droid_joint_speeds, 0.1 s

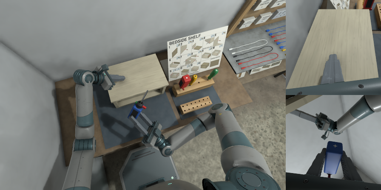R joints 38 34 -110 124 83 82 -47, 420 -26 1140, 75 41 51, -64 66 41, 41. L joints 38 3 -19 90 49 -95 140, 676 -24 1043, 17 -65 -74, -97 -26 0, 0. Torso joints 873. Base. Camera 266 -16 1810, 33 -11 -94, -31 -95 0

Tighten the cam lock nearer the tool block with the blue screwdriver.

[-0.47, -0.52, 0.46, -0.51, 0.37, 0.71, 0.67, 0.75, 0.00, 0.00, 0.00, 0.00, 0.00, 0.00, 0.00, 1.00, -0.003, 0.000, 0.000, 0.00]
